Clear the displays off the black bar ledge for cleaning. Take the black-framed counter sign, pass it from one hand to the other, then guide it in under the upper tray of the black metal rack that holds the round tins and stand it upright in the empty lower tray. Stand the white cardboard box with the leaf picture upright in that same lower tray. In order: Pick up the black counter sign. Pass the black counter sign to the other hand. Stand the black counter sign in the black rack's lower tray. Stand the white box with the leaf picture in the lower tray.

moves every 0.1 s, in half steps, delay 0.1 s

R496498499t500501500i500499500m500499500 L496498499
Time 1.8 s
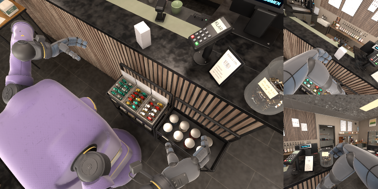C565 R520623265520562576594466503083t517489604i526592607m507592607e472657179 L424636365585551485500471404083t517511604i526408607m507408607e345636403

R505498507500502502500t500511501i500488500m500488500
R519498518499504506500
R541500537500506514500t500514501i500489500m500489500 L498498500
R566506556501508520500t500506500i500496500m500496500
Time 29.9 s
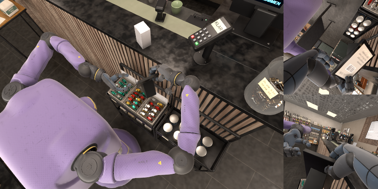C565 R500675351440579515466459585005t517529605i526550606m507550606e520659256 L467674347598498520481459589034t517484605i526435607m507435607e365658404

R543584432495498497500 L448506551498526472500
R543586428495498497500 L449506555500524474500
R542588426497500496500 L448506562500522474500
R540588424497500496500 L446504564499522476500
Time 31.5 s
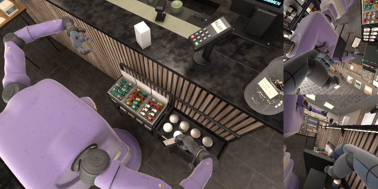C565 R530751282445582518476464590005t517529605i526550606m507550606e513681225 L415667400589483458530454584034t517484605i526435607m507435607e317654403

R501572401498514500500
R497564407498514498500
R494548428498510498500
R493530450500506498500
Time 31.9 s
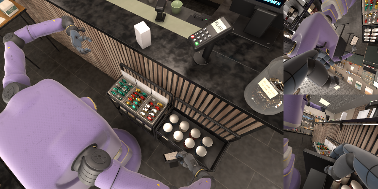C565 R531767262447582522485465593005t517529605i526550606m507550606e510688223 L415667400589483458531455584034t517484605i526435607m507435607e317654403

R495514476
hold
R498496498498500500500
R498494498
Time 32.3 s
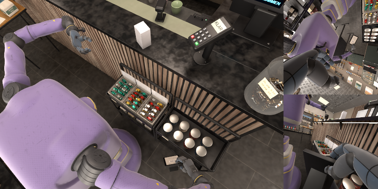C565 R530770258448582524487465593005t517529605i526550606m507550606e509692223 L415666400589483458531455584034t517484605i526435607m507435607e317654403

hold
hold
hold
R500496500
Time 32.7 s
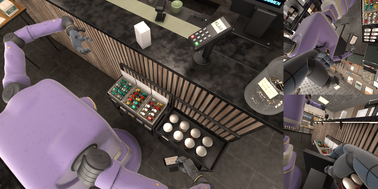C565 R530770258448583523487466593005t517529605i526550606m507550606e509692223 L415667400589483458531455584034t517484605i526435607m507435607e317654403

R502494500 L500498498
hold
R498496500
hold
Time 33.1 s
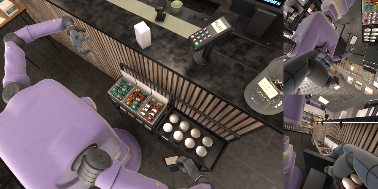C565 R531770258448583523487466593005t517529605i526550606m507550606e509692223 L416667400589483458531455584034t517484605i526435607m507435607e318654403

hold
L496500501
R498502498e503506504 L496504501e502514502
R498510498e502514502 L498512500e503530504
R498518500e502522500 L498520500e501542506
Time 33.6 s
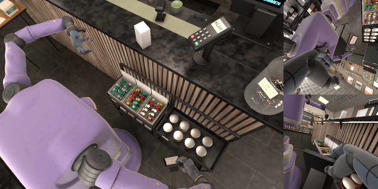C565 R531771258448583523487466593005t517529605i526550606m507550606e509692223 L416668400589483458531455584034t517484605i526435607m507435607e318655404

R498522500e502528498 L498526500e501546506
R498530498e502534498 L496532499e501552506
R498536498e502540500 L496536499e501558506
R498542500e503546506 L498544500e501560508
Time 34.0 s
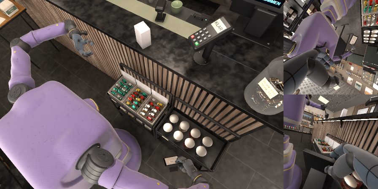C565 R531778258448583523487466593005t517529605i526550606m507550606e509698223 L416674400589483458531455584034t517484605i526435607m507435607e317665404

R498544500e503550508 L498548500e501558508
R498542500e503546506 L498546498e501556506
R498538498e504540501 L498538498e501552508
R500538498e504540501 L498540500e501552508
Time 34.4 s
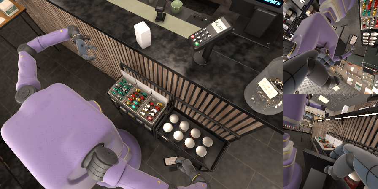C565 R531788258448582523487466593005t517529605i526550606m507550606e510708224 L416685400589483458531455584034t517484605i526435607m507435607e317677406

R498538498e506540501 L498540500e501552508
R498538498e506538501 L498540500e501552508
R498538498500502502500e506538501 L496540499e501552508
R498538500e506540501 L498542498e501554508
